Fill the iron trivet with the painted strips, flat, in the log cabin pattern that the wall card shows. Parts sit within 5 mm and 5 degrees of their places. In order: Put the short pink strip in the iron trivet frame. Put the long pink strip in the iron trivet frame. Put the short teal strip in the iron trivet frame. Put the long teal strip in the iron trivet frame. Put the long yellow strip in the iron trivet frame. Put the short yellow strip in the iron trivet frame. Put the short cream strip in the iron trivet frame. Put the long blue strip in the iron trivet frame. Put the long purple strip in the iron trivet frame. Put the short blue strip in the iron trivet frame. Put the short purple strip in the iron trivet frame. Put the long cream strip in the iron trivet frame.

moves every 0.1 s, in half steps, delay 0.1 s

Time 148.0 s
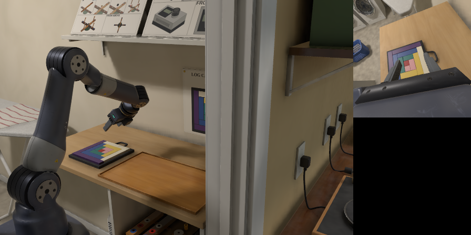C518 R424615578441566547562500578067e415534492

R528476456504500507534
R515486473503500505500
R507492488
hold
R501500498
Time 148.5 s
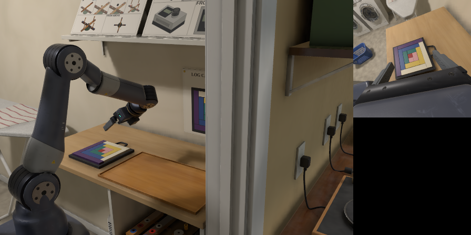C518 R431610567439561550563500577110e416532485

hold
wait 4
R498500499
hold
hold
R500498500
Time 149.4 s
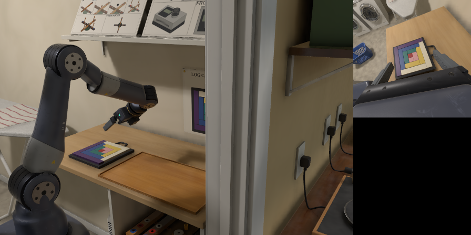C518 R431610567439561550563500577110e416532485

hold
hold
hold
hold
hold
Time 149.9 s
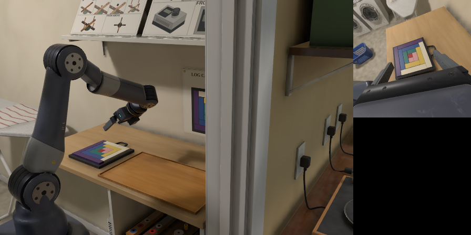C518 R431610568439561550563500577110e416532485

hold
hold
hold
hold
hold
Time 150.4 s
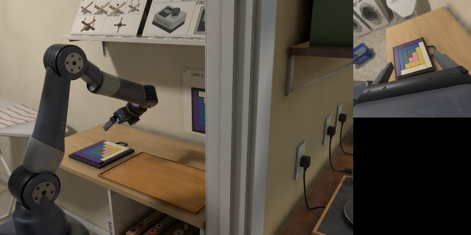C518 R431610568439561550563500577110e416532485

done
